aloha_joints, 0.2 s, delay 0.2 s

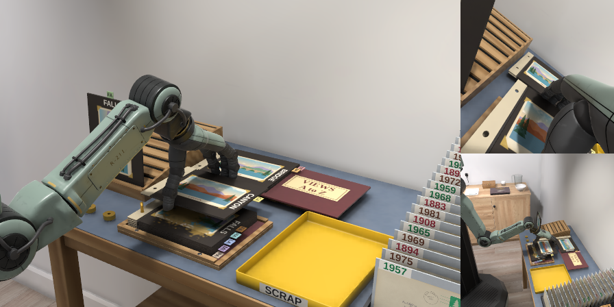R joints -36 13 107 7 -83 -9, 513 363 61, 0 1 -100, 69 72 1, 115, tips 20 -27 140, 27 138 142, 5 138 143, -16 137 139. Torso joints 625. Base. Camera 394 -822 666, 14 90 -41, 99 -17 -2
[-0.621, 0.228, 1.863, 0.117, -1.446, -0.162, 1.00, 0.020, -0.027, 0.140, 0.027, 0.138, 0.142, 0.005, 0.138, 0.143, -0.016, 0.137, 0.139, 0.625, 0.000, 0.000, 0.000]

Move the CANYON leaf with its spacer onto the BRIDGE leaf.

[-0.675, 0.444, 1.531, 0.076, -1.313, -0.120, 1.00, 0.018, -0.024, 0.141, 0.027, 0.129, 0.146, 0.005, 0.133, 0.145, -0.015, 0.134, 0.140, 0.625, 0.000, 0.000, 0.000]
